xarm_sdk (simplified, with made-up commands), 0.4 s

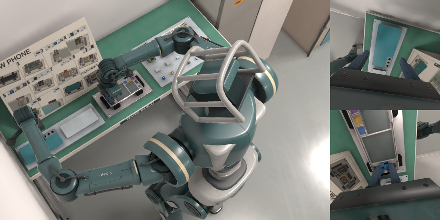R 471 101 38, 1 5 -100, -99 16 0, 23. L 509 432 76, 0 0 -100, 99 -16 0, 88. Base. Camera -268 618 1725, 29 -34 -90, -71 -70 4
right.set_servo_cartesian([471.4, 101.2, 37.9, 180.0, 3.1, -99.2])
right.set_gripper_position(179)
left.set_servo_cartesian([509.1, 432.1, 76.4, -180.0, 0.0, 81.0])
left.set_gripper_position(676)
base.move(0.0, 0.0, 0.0)

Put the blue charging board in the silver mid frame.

right.set_servo_cartesian([471.9, 102.9, 38.7, 179.6, 1.4, -99.3])
right.set_gripper_position(149)
